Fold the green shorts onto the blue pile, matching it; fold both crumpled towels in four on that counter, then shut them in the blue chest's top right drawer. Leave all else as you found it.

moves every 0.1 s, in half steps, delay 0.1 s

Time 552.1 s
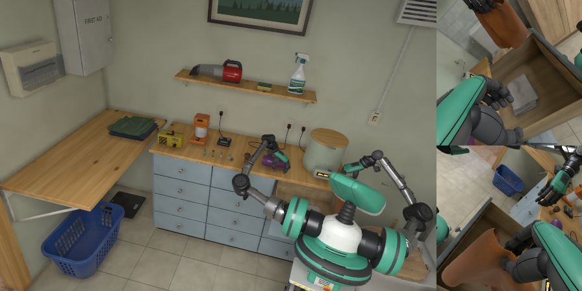C532 R705737564505600499402505520003t517541623i521560626m503558626r487552621l472554609e768729504 L621752602500600500401500517044t515482624i521424625m504424625r488423622l472421609e559741547

hold
hold
hold
hold
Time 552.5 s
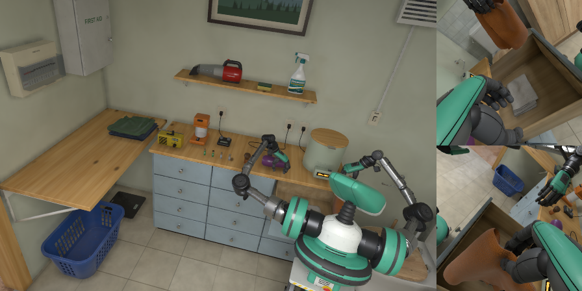C532 R705737564505600499402505520003t517541623i521560626m503558626r487552621l472554609e768729504 L621752602500600500401500517044t515482624i521424625m504424625r488423622l472421609e559741547

hold
hold
hold
hold
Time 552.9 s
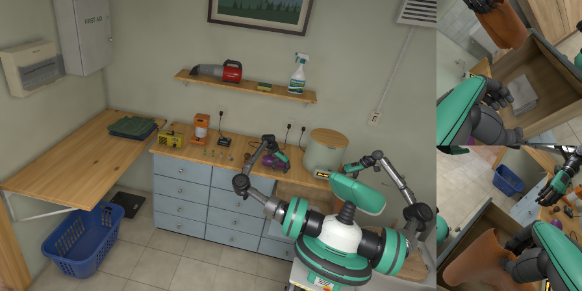C532 R705737564505600499402505521003t517541623i521560626m503558626r487552621l472554609e768729504 L621752602500600500401500517044t515482624i521424625m504424625r488423622l472421609e559741547

hold
hold
hold
hold
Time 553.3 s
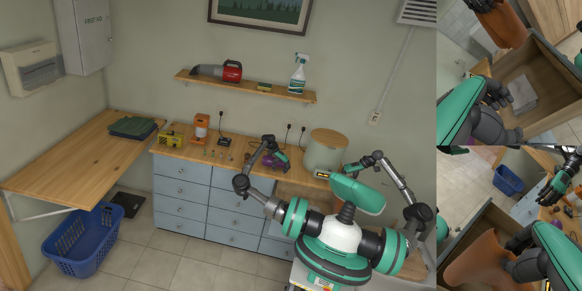C532 R705737564505600499402505521003t517541623i521560626m503558626r487552621l472554609e768729504 L621752602500600500401500517044t515482624i521424625m504424625r488423622l472421609e559741547

hold
hold
hold
hold
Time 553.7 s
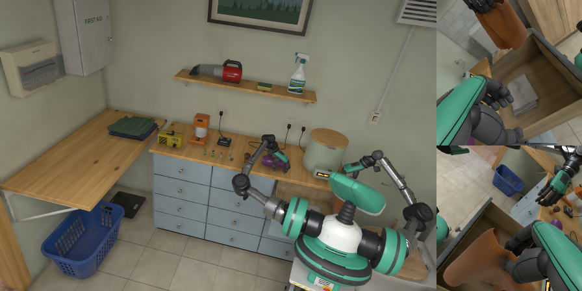C532 R705737564505600499402505520003t517541623i521560626m503558626r487552621l472554609e768729504 L621752602500600500401500517044t515482624i521424625m504424625r488423622l472421609e559741547

hold
hold
hold
hold
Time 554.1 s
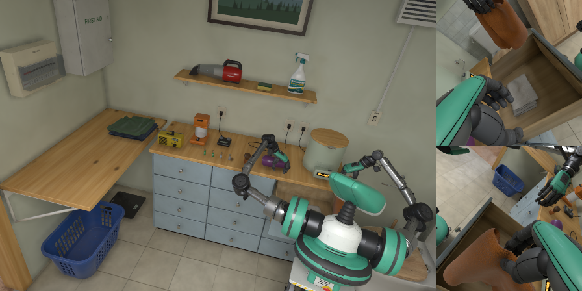C532 R705737564505600499402505520003t517541623i521560626m503558626r487552621l472554609e768729504 L621752602500600500401500517044t515482624i521424625m504424625r488423622l472421609e559741547

hold
hold
hold
hold
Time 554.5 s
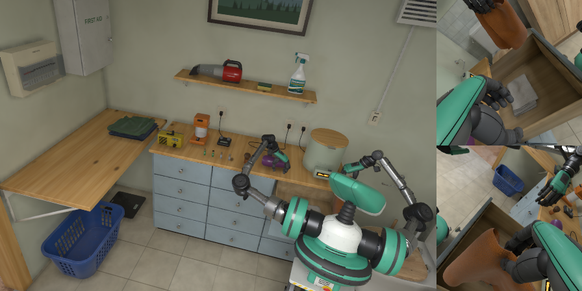C532 R705737564505600499402505520003t517541623i521560626m503558626r487552621l472554609e768729504 L621752602500600500401500517044t515482624i521424625m504424625r488423622l472421609e559741547

hold
hold
hold
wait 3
R500516500e505502495
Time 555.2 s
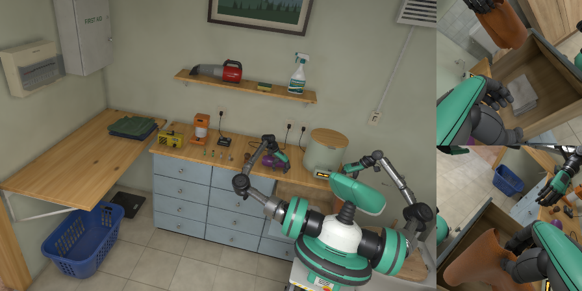C532 R705738564505600499402505520003t517541623i521560626m503558626r487552621l472554609e768729504 L621752602500600500401500517044t515482624i521424625m504424625r488423622l472421609e559741547

R500534500
R500542498
R500542498
R498540500
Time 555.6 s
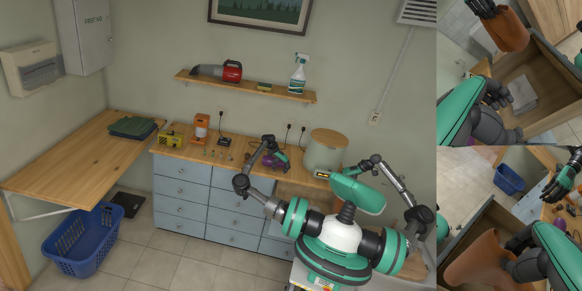C532 R705747564505600499402505520003t517541623i521559626m503558626r487552621l472554609e770733502 L621752602500600500401500517044t515482624i521424625m504424625r488423622l472421609e559741547

R500540500
R500540500
R500540498
R500542498
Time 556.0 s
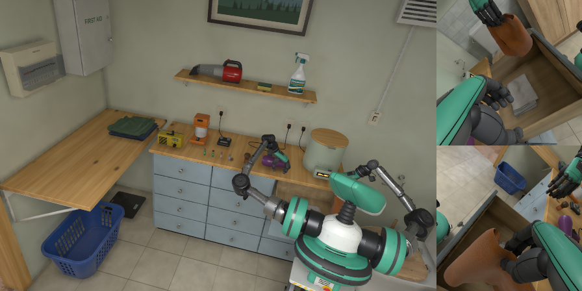C532 R705755564505600499402505520003t517541623i521559626m503558626r487552621l472554609e771738501 L621752602500600500401500517044t515482624i521424625m504424625r488423622l472421609e559741547

R500542498e510514490
R500540498
R499540496
R501542496
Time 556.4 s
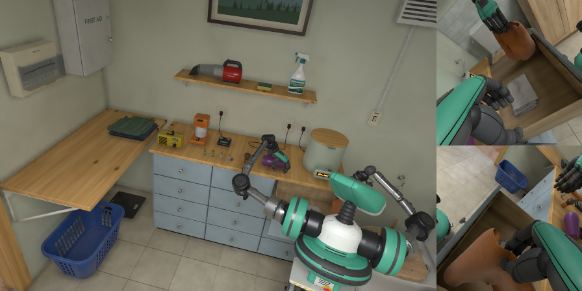C532 R705766563505600499402505520003t517541623i521559626m503558626r487552621l472554609e773742499 L621752602500600500401500517044t515482624i521424625m504424625r488423622l472421609e559741547

R501542496
R499542496
R499542494
R501542494
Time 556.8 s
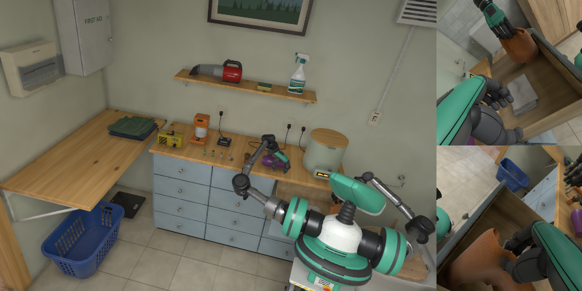C532 R705775563505600499402505520003t517541623i521559626m503558626r487552621l472554609e775747497 L621752602500600500401500517044t515482624i521424625m504424625r488423622l472421609e559741547

R501538496
R499522496
R500506498
hold
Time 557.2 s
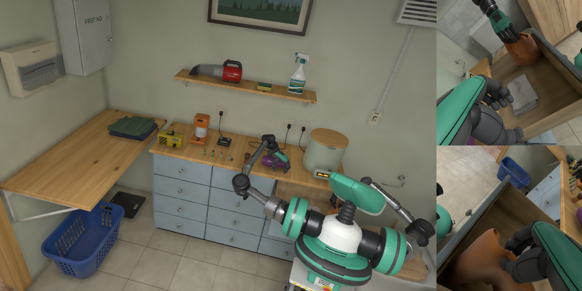C532 R705779562505600499402505520003t517541623i521559626m503558626r487552621l472554609e775749496 L621752602500600500401500517044t515482624i521424625m504424625r488423622l472421609e559741547

hold
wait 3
R493512497e502498500
R484524493
R478528495
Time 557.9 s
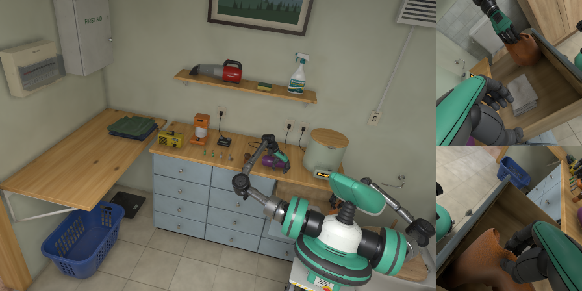C532 R703782561505600499402505520003t517541623i521559626m503558626r487552621l472554609e775750496 L621752602500600500401500517044t515482624i521424625m504424625r488423622l472421609e559741547

R471524498
R466524502
R464524504
R466524504500500498500
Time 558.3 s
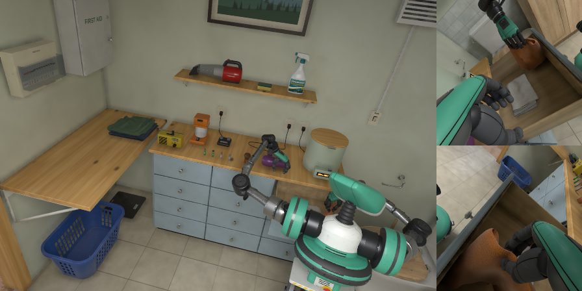C532 R696788562505600498402505520003t517541623i521559626m503558626r487552621l472554609e773752499 L621752602500600500401500517044t515482624i521424625m504424625r488423622l472421609e559741547

R466526504
R468528505
R468526505498500498500
R468526505
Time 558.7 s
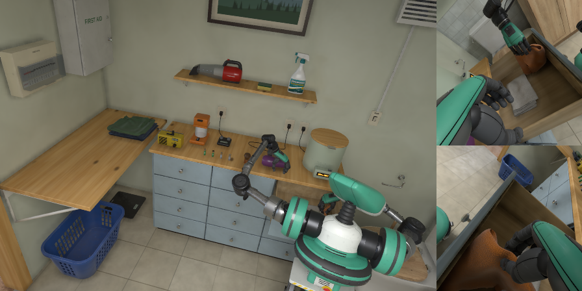C532 R688794563507600497402507520003t517541623i521559626m503558626r487552621l472554609e769754503 L621752602500600500401500517044t515482624i521424625m504424625r488423622l472421609e559741547

R470528505498502498500
R470528505e481504517
R470528505
R473530506498500498500
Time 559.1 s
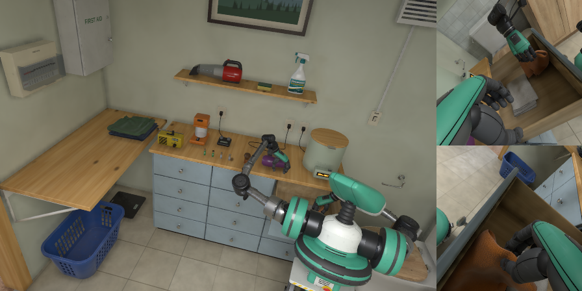C532 R682801564507600495403508521003t517541623i521559626m503558626r487552621l472554609e764756507 L621752602500600500401500517044t515482624i521424625m504424625r488423622l472421609e559741547

R475530506
R484516504
R494504499
hold
